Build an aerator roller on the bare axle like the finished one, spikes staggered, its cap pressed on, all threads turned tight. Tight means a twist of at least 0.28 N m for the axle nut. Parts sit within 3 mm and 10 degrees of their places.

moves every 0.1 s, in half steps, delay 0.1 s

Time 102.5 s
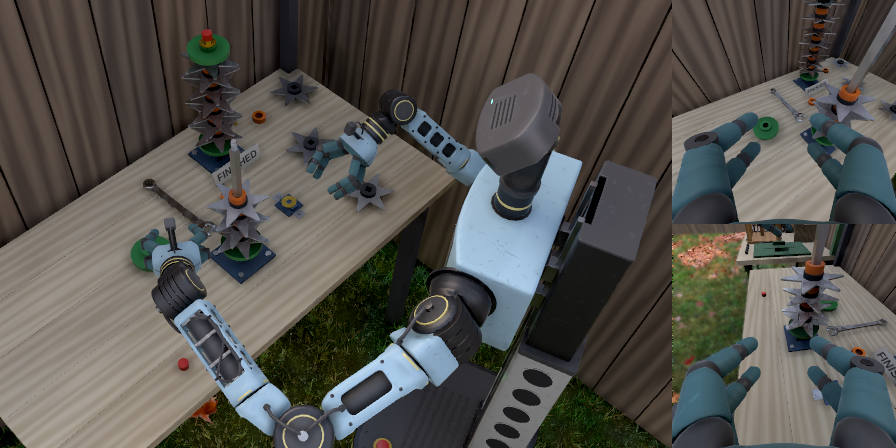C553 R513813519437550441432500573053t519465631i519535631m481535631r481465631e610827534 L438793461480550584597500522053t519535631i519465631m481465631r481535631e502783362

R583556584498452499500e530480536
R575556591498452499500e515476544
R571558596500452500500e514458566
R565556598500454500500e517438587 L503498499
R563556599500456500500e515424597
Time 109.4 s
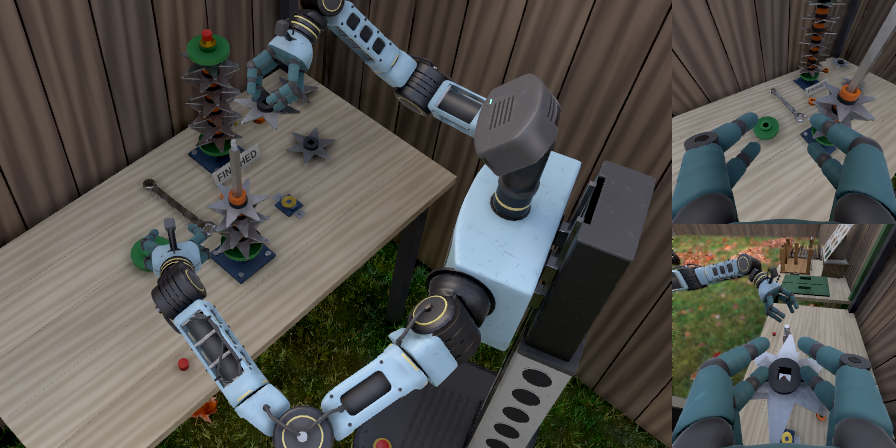C553 R477751517453550427416501554028t519478631i519522631m481525632r481475631e559776554 L437793461480550584597500523053t519535631i519465631m481465631r481535631e502783362

Rm500476491
R502498501m500475491r500524491
hold
R501498498r500525491
R496498489m500474490
R487498476r500525490
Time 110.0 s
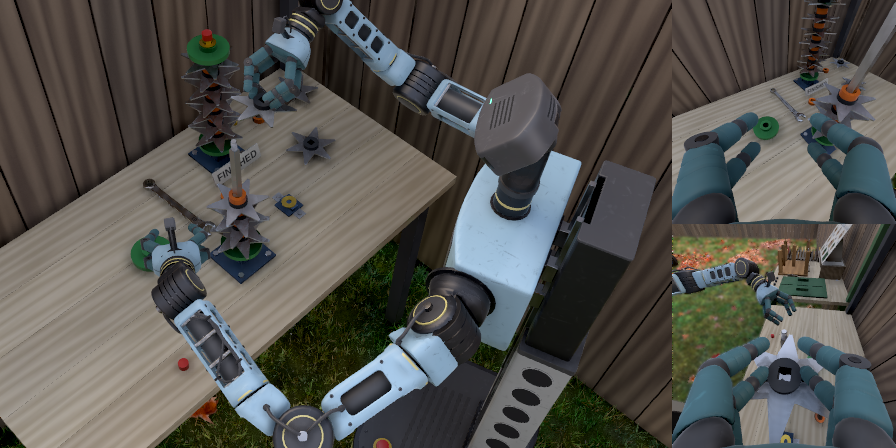C553 R476751517452550428417500555028t519478631i519522631m481525632r481476631e558775554 L438793461480550584597500523053t519535631i519465631m481465631r481535631e502783362

R472498454m500473490r500526490
R461498436
R454496426m500472489
R452498423r500527489
R458500433m500471489
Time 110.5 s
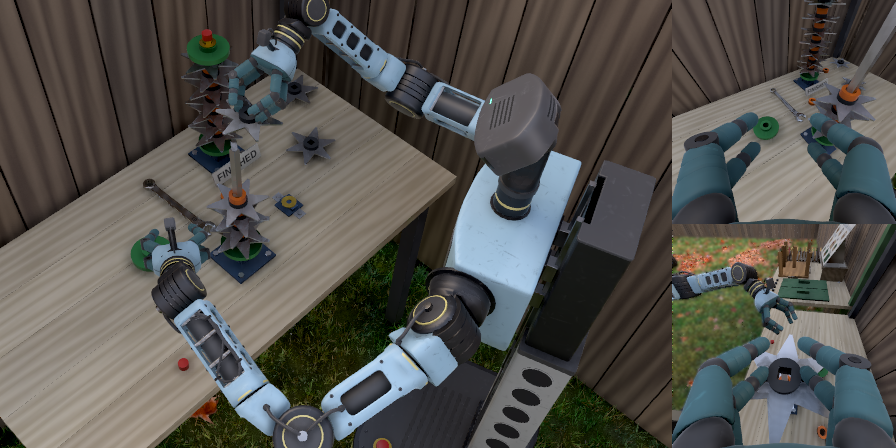C553 R467751505453550427417501555028t519478631i519522631m481525632r481476631e552773547 L437793461480550584597500523053t519535631i519465631m481465631r481535631e502783362

R466506445r500528489
R481518465m500471488
R492528483m500470488
R500536496r500529488
R504540502m500469487
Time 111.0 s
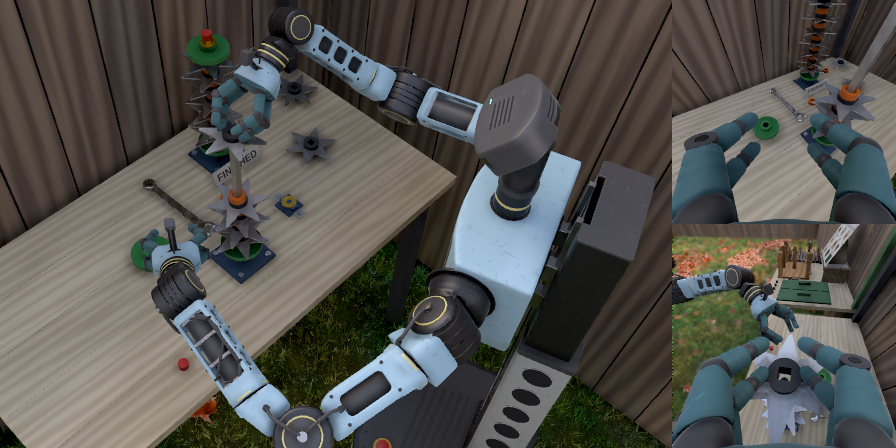C553 R462754497452550428417500555028t519478631i519522631m481525632r481476631e549773543 L437793461480550584597500523053t519535631i519465631m481465631r481535631e502783362

R504544502r500530488
R504552500
R504572502m500468486e518544508
R504594502r500531487e524554509
R502616501
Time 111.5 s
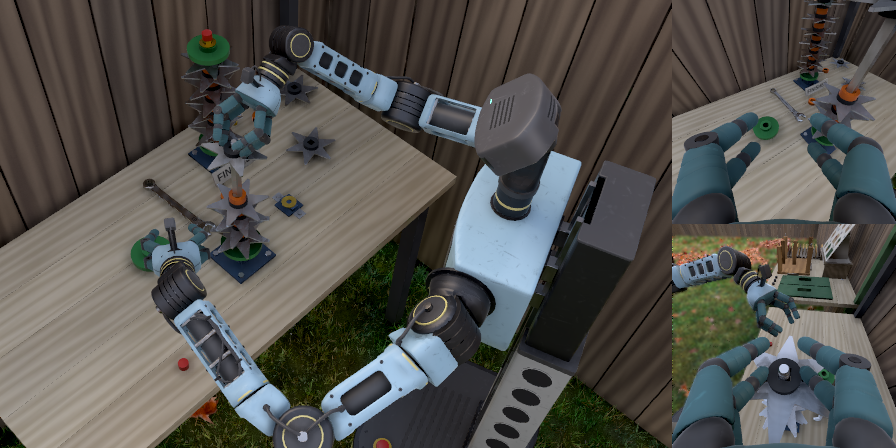C553 R463766497452550428417500556028t519478631i519522631m481525631r481476631e551780544 L438793461480550584597500522053t519535631i519465631m481465631r481535631e502783362

R503624499t500493500i500507500m500473488r500525489
R503612499t500487500i500513500m500480491r500518492
R504590500m500482492r500516492
R504564500m500485493r500515493
R504544502m500487494r500514494
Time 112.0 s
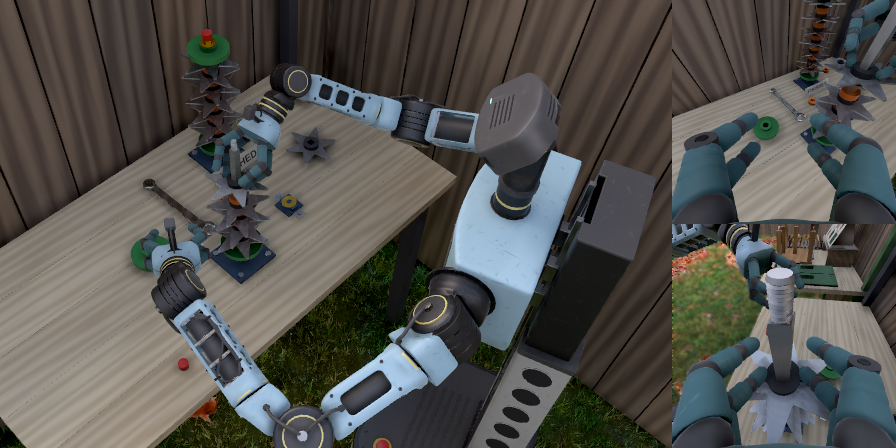C553 R462788497452550428417500555050t519466631i519532631m481524630r481474630e557793544 L437794461480550584597500523053t519535631i519465631m481465631r481535631e502783362

R504524502m500489495r500512496
Rm500490496r500511497
R504502502m500492498r500509498
Rm500494498r500507498
Rm500495499r500505499
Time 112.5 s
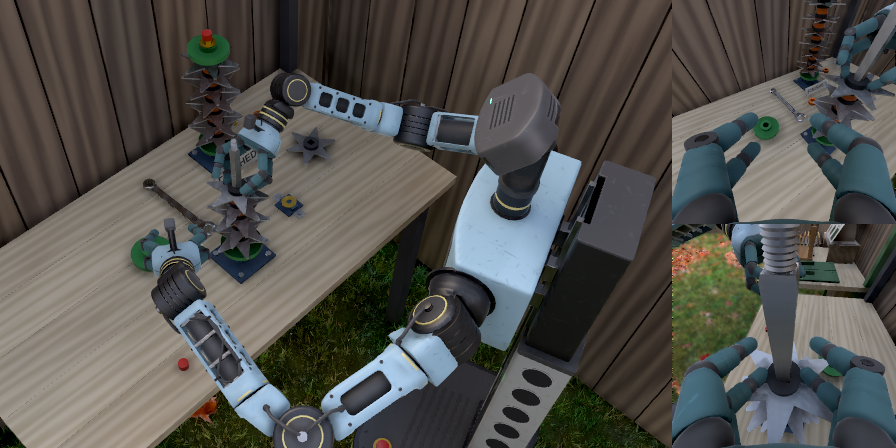C553 R462793497452550428417500555053t519465631i519534631m481525629r481474629e559796544 L437793461480550584597500523053t519535631i519465631m481465631r481535631e502783362

Rm500497500r500503500
R507496508t500502500i500499500m500496500r500504500
R514492517m500497500r500503500
R527488537m500498500r500502500
R543482559i500499500m500499500r500500501
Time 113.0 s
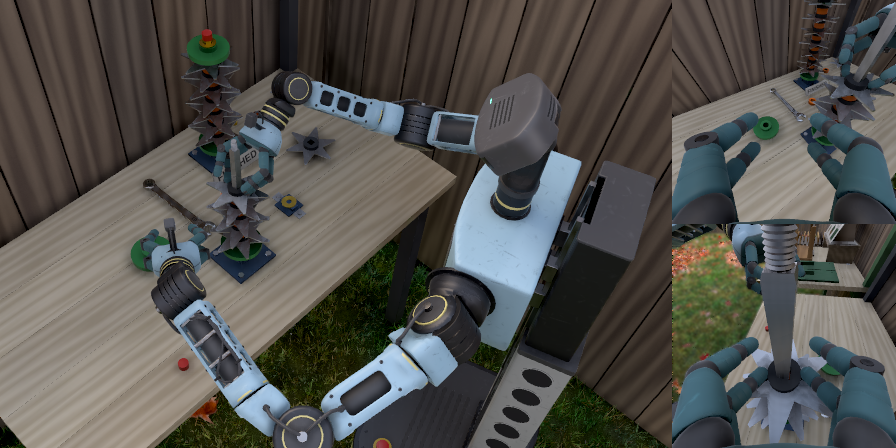C553 R463792499452550428417500555051t519466631i519534631m481526630r481474630e559796545 L437793461480550584597500523053t519535631i519465631m481465631r481535631e502783362

R554482580500504500500m500503501r500497501
R556490594500510500500m500507501r500493501
R552506603500520500500m500507501
R546526607500530500500r500495500
R538542610500538500500r500497500
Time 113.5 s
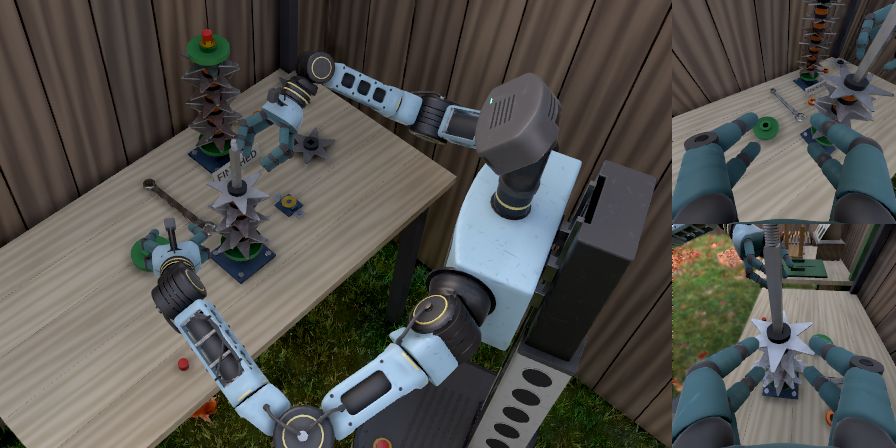C553 R473791516447550432421500562051t519467631i519534631m481531631r481469631e569798553 L438793461480550584597500522053t519535631i519465631m481465631r481535631e502783362

R533550610501544498500m500502500e590522534
R531554611501546498500
R531556611500548500500
R529558610500548500500
R527556609502548501500
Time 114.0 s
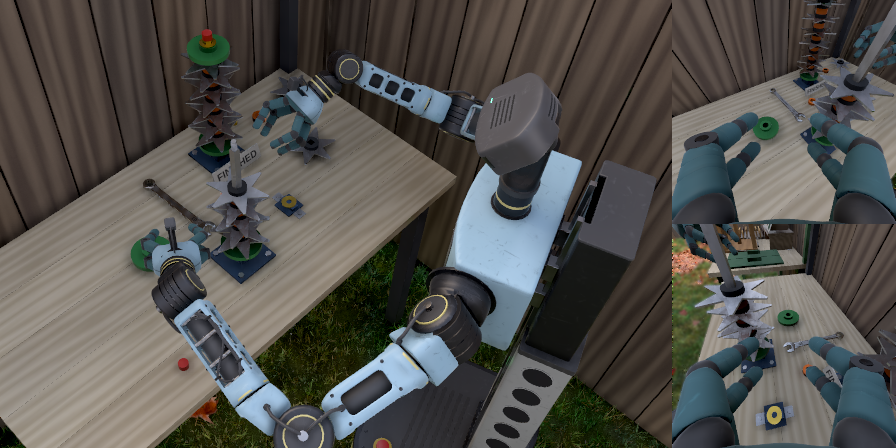C553 R479802540428550452444501583050t519467631i519534631m481533631r481467631e587803560 L438793461480550584597500522053t519535631i519465631m481465631r481535631e502783362

R521556608502548501500
R512556609502550501500
R504556607500550500500
R496556610500550500500
R490556610500548500500
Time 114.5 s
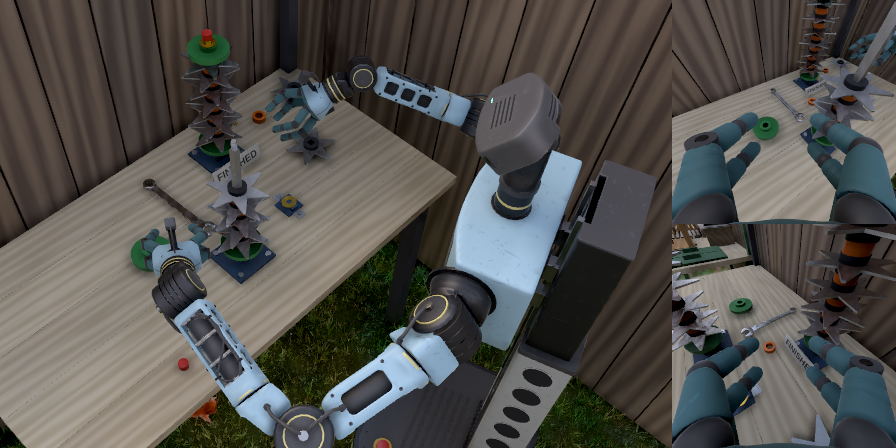C553 R481813563416550479476500597050t519467631i519534631m481533631r481467631e600805561 L438793461480550584597500522053t519535631i519465631m481465631r481535631e502783362

R481558608501548498500
R475556607503550499500
R471556608502550501500
R469556607502550501500
R469558607500550500500
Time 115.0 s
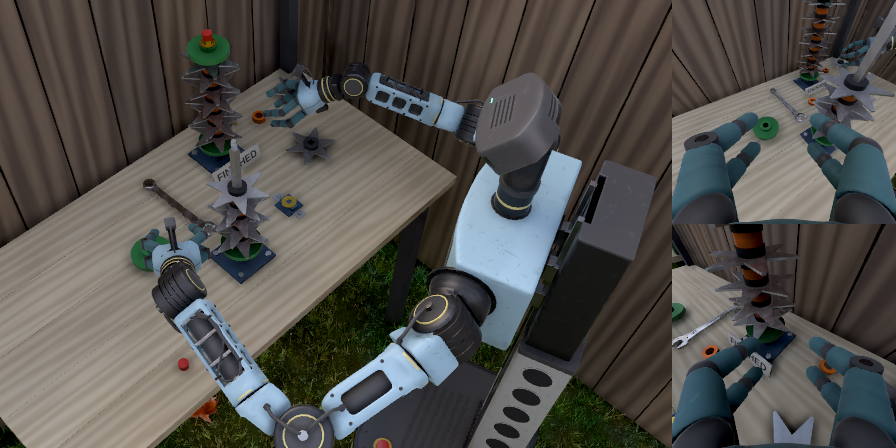C553 R477825587414550508510500600050t519467631i519533631m481533631r481467631e597808558 L438793461480550584597500523053t519535631i519465631m481465631r481535631e502783362

R469558602500548500500
R467560591500544500500
R468558569503534499500
R473550545503522499500
R481536522
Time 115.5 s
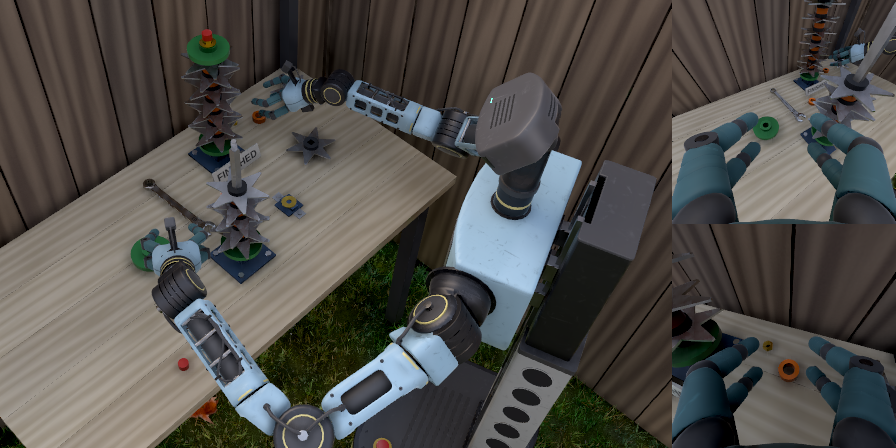C553 R470839607420550534540500592050t519467631i519533631m481533631r481467631e581808552 L438793461480550584597500523053t519535631i519465631m481465631r481535631e502783362

hold
hold
hold
R501500498
hold
R501500498
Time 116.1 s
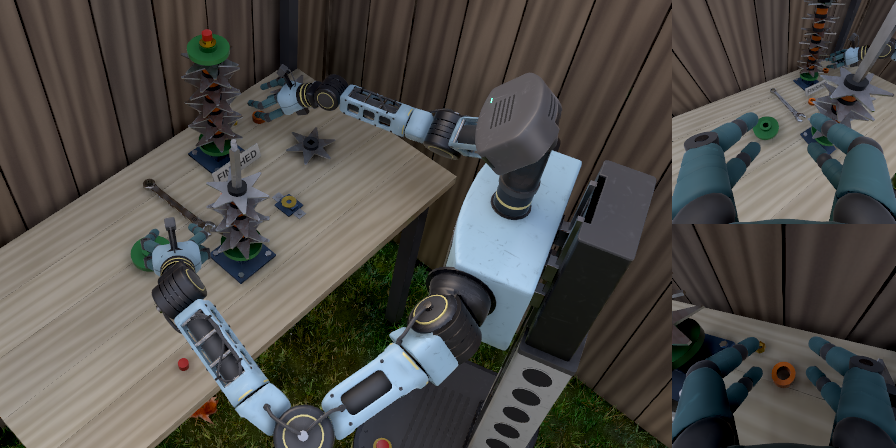C553 R468841609421550536542500591050t519467631i519533631m481533631r481467631e579808551 L438793461480550584597500523053t519535631i519465631m481465631r481535631e502783362

R496510500
R490522502
R485536504
R484544506
R489542504
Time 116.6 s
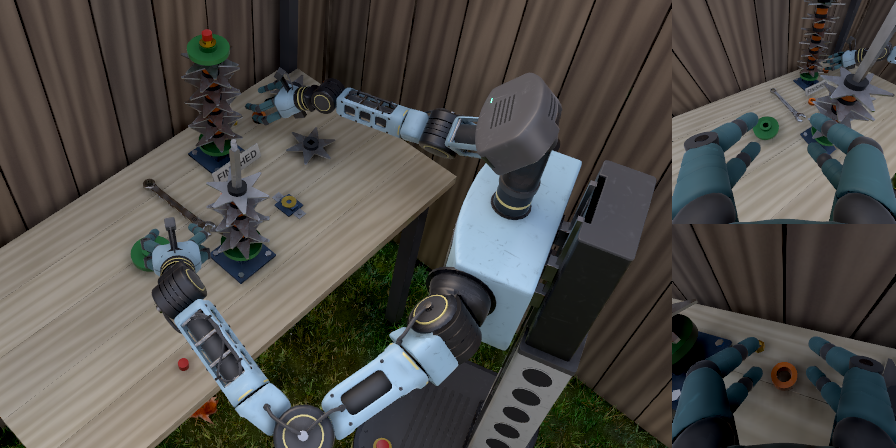C553 R466845609421550536541500591050t519467631i519533631m481533631r481467631e576807551 L438793461480550584597500523053t519535631i519465631m481465631r481535631e502783362

R497534503
R502520501
hold
hold
Rt500505500i500494500m500495500r500505500
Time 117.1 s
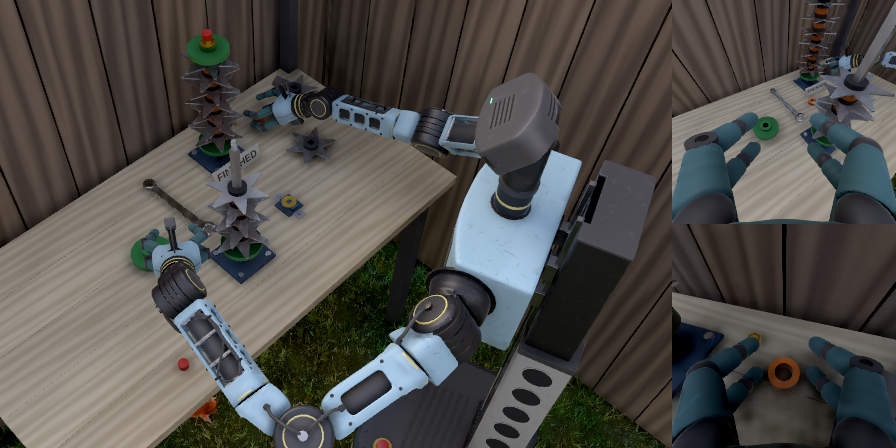C553 R465851610421550536542500591050t519467631i519533631m481533631r481467631e570804549 L438793461480550584597500523053t519535631i519465631m481465631r481535631e502783362

R502498496i500490500
Rt500505500i500495500
Rt500505500i500495500m500495500r500505500
Rt500505500i500497500m500496500r500505500
Rm500495500
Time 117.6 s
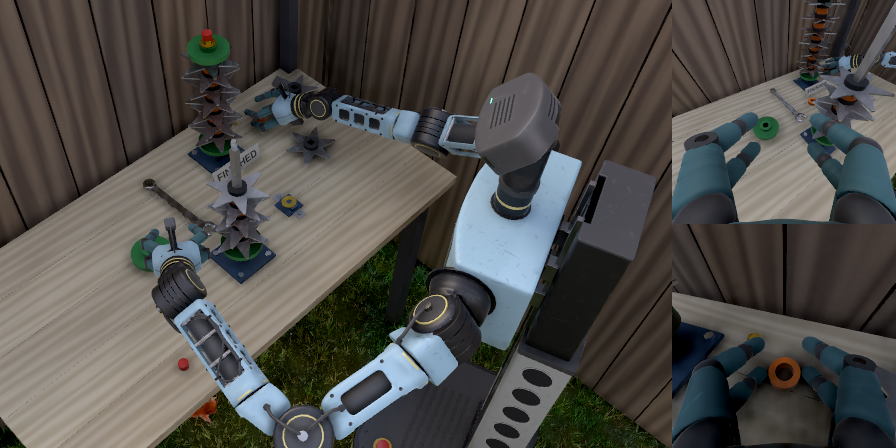C553 R465851610421550536542500591035t519474631i519526631m481527631r481474631e570804549 L438793461480550584597500523053t519535631i519465631m481465631r481535631e502783362

Rt500503499i500494499m500495499r500505499
Rt500508498i500486496m500486497r500513497
Rt500513496i500479492m500479493r500521493
Rt500499501i500503501m500499500r500501500
Rt500494502
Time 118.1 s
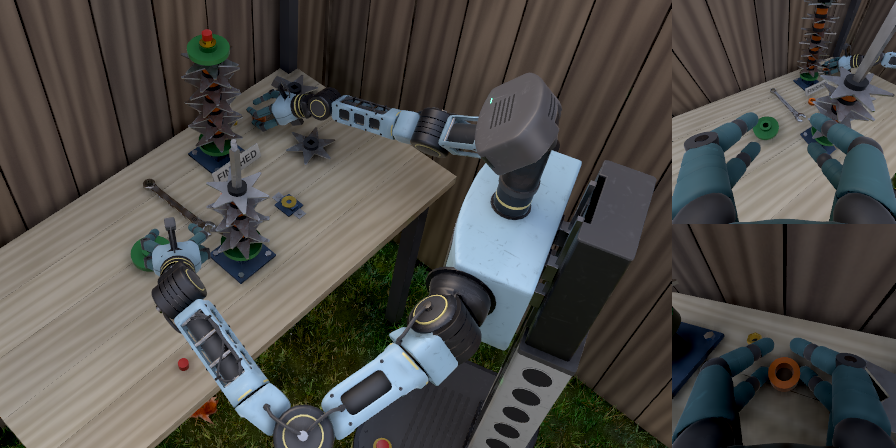C553 R465851610421550536542500591009t519485628i519511627m481524631r481477631e570804549 L438793461480550584597500523053t519535631i519465631m481465631r481535631e502783362

Rm500500501
hold
Rm500498500r500501500
Rm500497500
Rr500502500
Rm500497499
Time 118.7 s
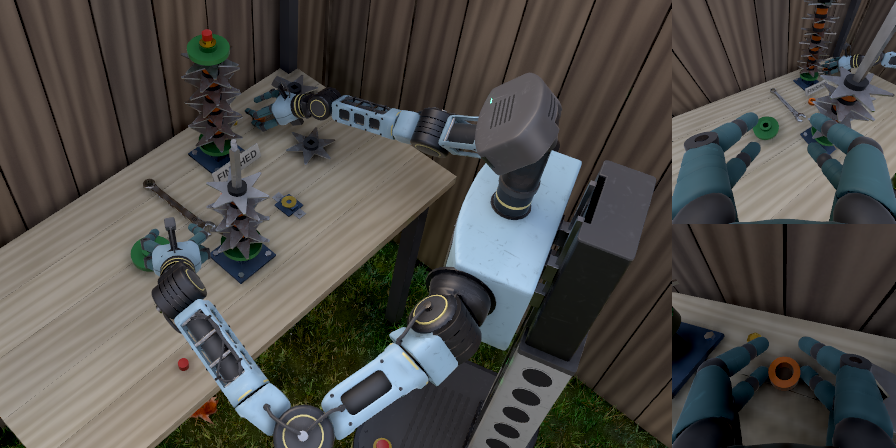C553 R465851610421550536542500591030t519477631i519523631m481525632r481475631e570804549 L438793461480550584597500523053t519535631i519465631m481465631r481535631e502783362

Rm500497499
Rr500503500
R503498497m500497499
hold
Rm500496499r500504499
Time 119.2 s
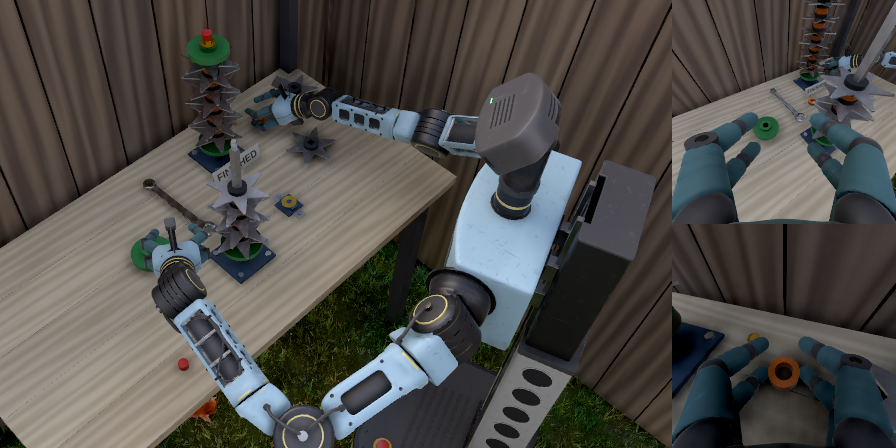C553 R465851610421550536542500591030t519477631i519523631m481524631r481475632e570804549 L438793461480550584597500523053t519535631i519465631m481465631r481535631e502783362

hold
hold
R503482497r500504499
R503466497
R506440492
R510420483500498500500r500505499e537512519
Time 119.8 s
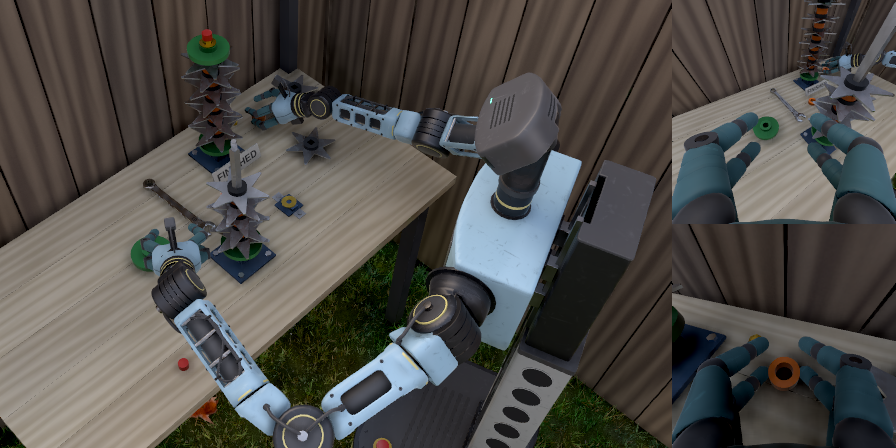C553 R465848609421550536541500591030t519477631i519523631m481524631r481475631e573805550 L438793461480550584597500523053t519535631i519465631m481465631r481535631e502783362

R514406465500496500500m500495499e550516521
R520400447500492500500
R526400428500490500500
R530398415500488500500
R532400407499486502500
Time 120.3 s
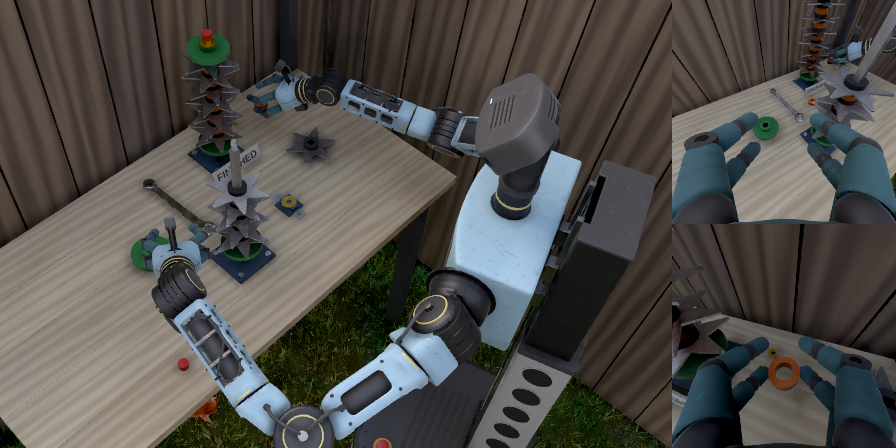C553 R468831602420550534539500592030t519477631i519523631m481524631r481476631e582809553 L438793461480550584597500522053t519535631i519465631m481465631r481535631e502783362

R531400402499484502500r500506498
R531400402500484500500
R532400400498484499500
R531400402498486499500m500494499e513488515
R532402400500484500500
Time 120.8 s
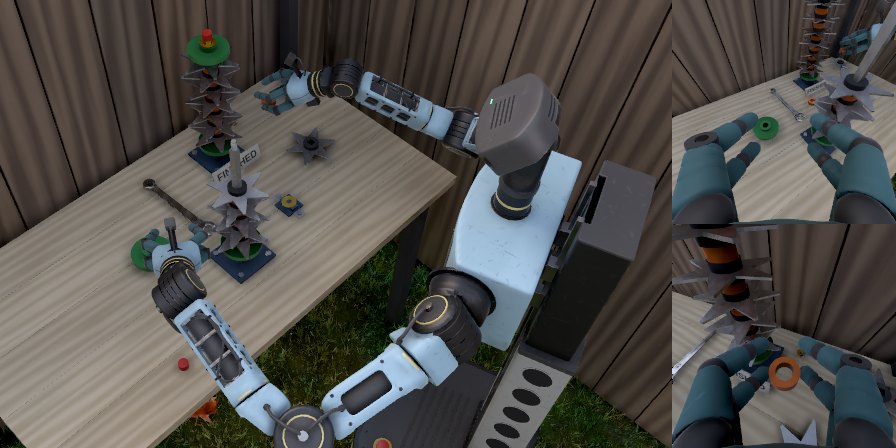C553 R475809581417550525529500596030t519477631i519523631m481524631r481476631e591810555 L438793461480550584597500522053t519535631i519465631m481465631r481535631e502783362

R529402399500484500500
R523404396500484500500
R519406392498484499500m500493498
R515410390498484499500
R510412386500482500500
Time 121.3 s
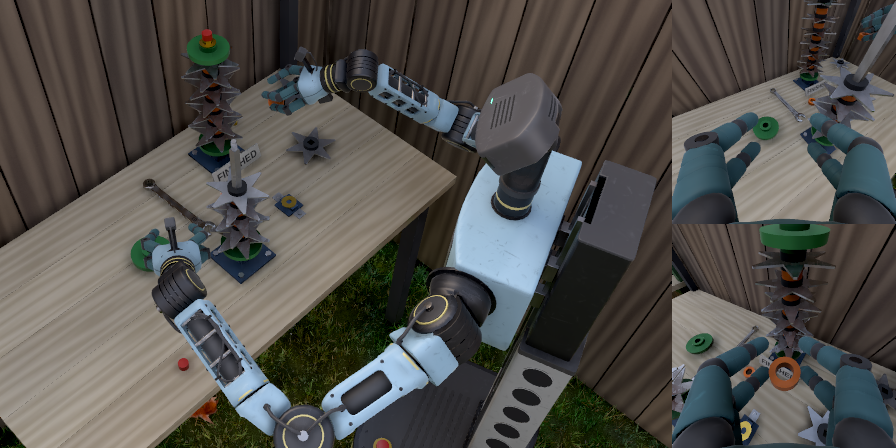C553 R479791562415550518520500598030t519477631i519523631m481525631r481476631e589807557 L438793461480550584597500522053t519535631i519465631m481465631r481535631e502783362

R505416383500482500500r500506499
R499420381500482500500
R496424379500482500500m500493498e423464480
R491426379499482502500e419460474
R489430379498482499500e417456469
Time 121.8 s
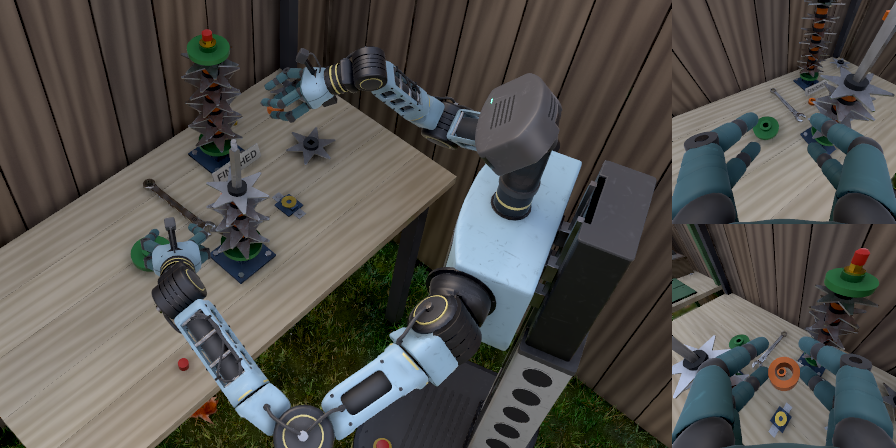C553 R480774538414550508509499600030t519477631i519523631m481524631r481476631e575802554 L438793461480550584597500523053t519535631i519465631m481465631r481535631e502783362

R488432378498482499500e416454462
R486432377500482500500r500507499
R486434381499484502500
R489438389499484502500
R492450413499488502500
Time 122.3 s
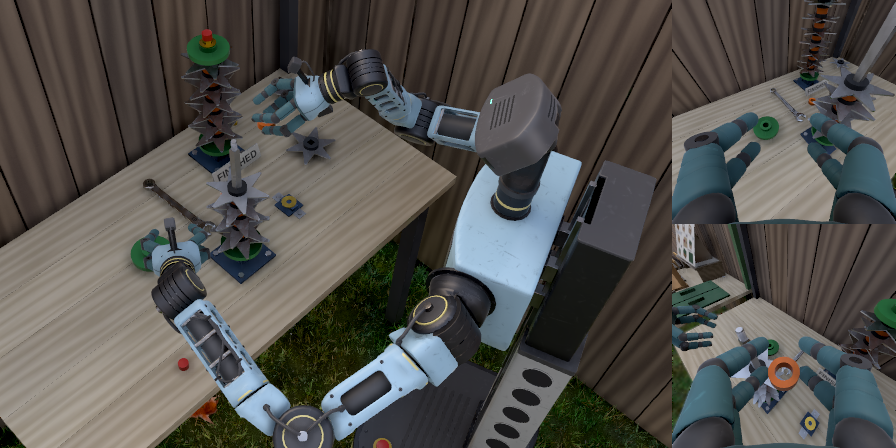C553 R476759510414550497496500600030t519477631i519523631m481524631r481476631e556791544 L437793461480550584597500523053t519535631i519465631m481465631r481535631e502783362

R496464437500490500500
R500480467r500508498
R502490486
hold
hold
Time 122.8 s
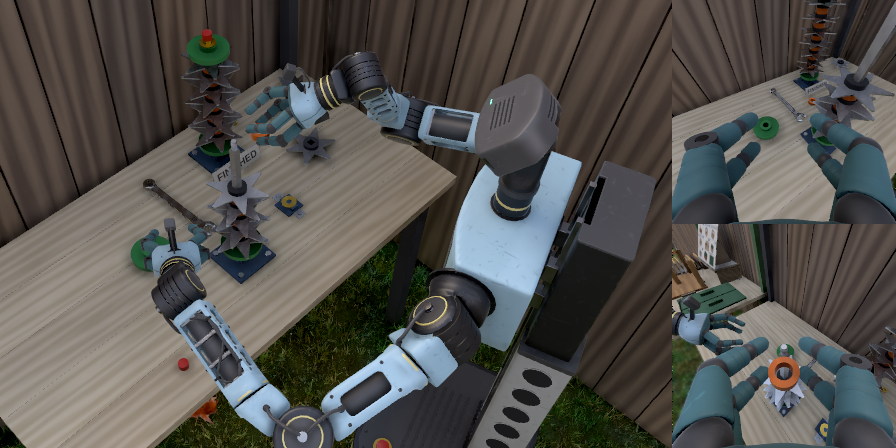C553 R475753499414551492491500600030t519477631i519523631m481524631r481476631e551786540 L437793461480550584597500523053t519535631i519465631m481465631r481535631e502783362

hold
Rr500508498
hold
R503500503
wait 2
Rm500492499r500508498
hold
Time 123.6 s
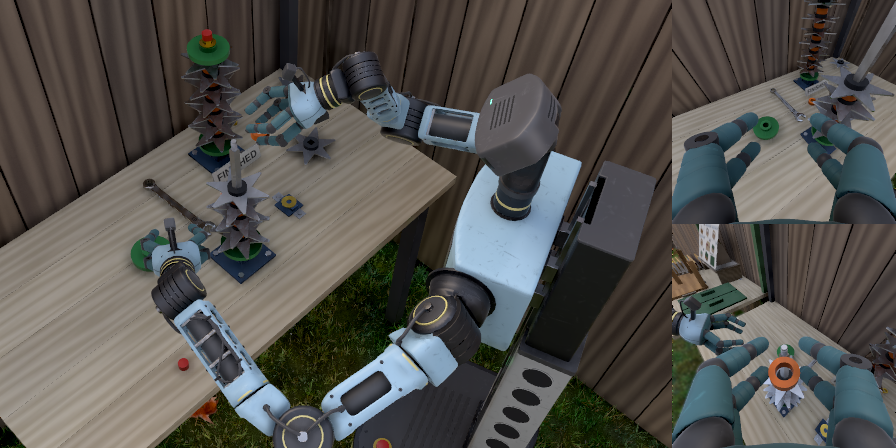C553 R475753500414550492491500600030t519477631i519523631m481524631r481476631e551787540 L438793461480550584597500523053t519535631i519465631m481465631r481535631e502783362

hold
Rm500492498
hold
R496498500
R483500499r500509498
R462500496
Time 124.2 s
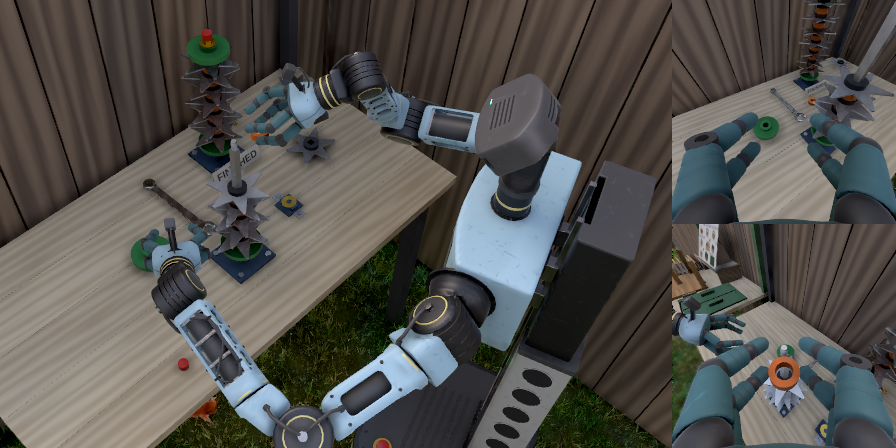C553 R474753500414550492491500600030t519477631i519523631m481524632r481476631e551787540 L438793461480550584597500523053t519535631i519465631m481465631r481535631e502783362

R441502495
R438508496
R452516498m500492497
R474524499
R489532499e509518504
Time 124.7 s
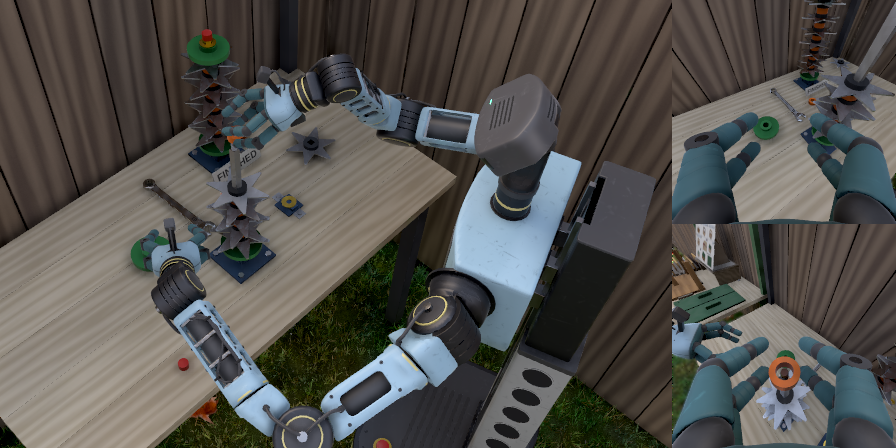C553 R463756498414551492491500600030t519477631i519523631m481524631r481477631e548785536 L437794461480550584597500523053t519535631i519465631m481465631r481535631e502783362

R497538501r500508497
R502542501m500491498
R504548502
R504560500r500508498
R504580502
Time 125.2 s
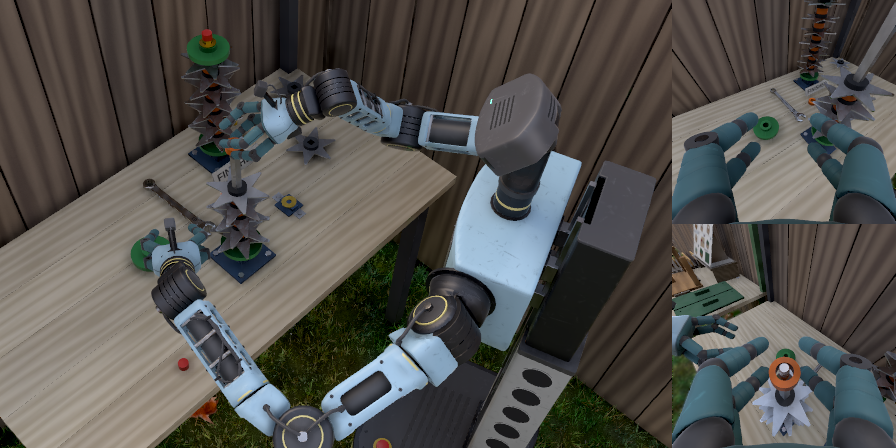C553 R463764498414550492491500600030t519477631i519523631m481524631r481477631e551790537 L437793461480550584597500523053t519535631i519465631m481465631r481535631e502783362

R502604501
R502610501e546562510
R504600502e544552509
R504578500t500490500i500510500m500501499r500497500e536538508
R504556500m500503499r500496500
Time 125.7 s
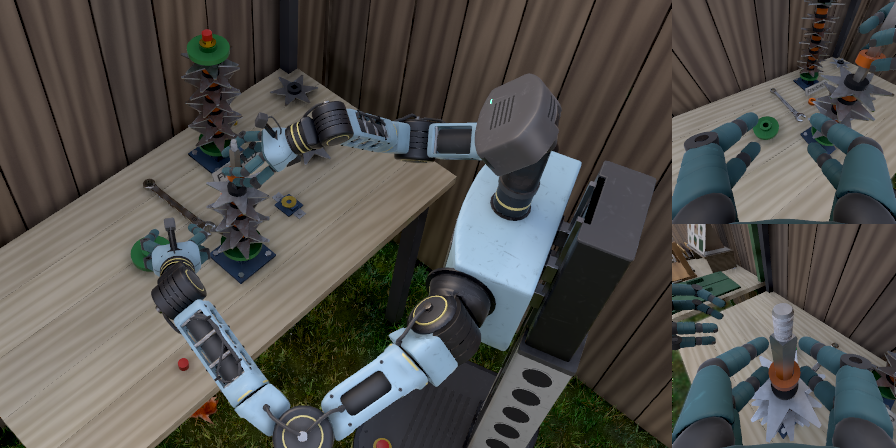C553 R462784499414550492491500600030t519476631i519523631m481524631r481476631e559801539 L437793461480550584597500522053t519535631i519465631m481465631r481535631e502783362

R504534500m500504499r500494500
R504518502m500505500r500494500
Rm500506501r500494500
Rm500505501
R502500501
